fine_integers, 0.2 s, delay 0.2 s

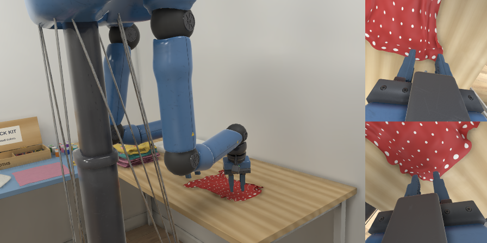R 380 -34 850, 9 18 -98, 89 -45 0, 30. L 313 198 849, 5 -20 -98, -97 -25 0, 43. Base. Camera -304 -1041 1368, 42 88 -20, 89 -44 -7
37991,-3391,84988,-25770,-15866,-2649,2966,31332,19774,84870,23767,-18383,2529,4307,0,0,0

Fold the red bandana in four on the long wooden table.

37735,-3347,84812,-26028,-15341,-2765,2966,30934,19658,84700,23826,-18325,2521,4308,0,14,3
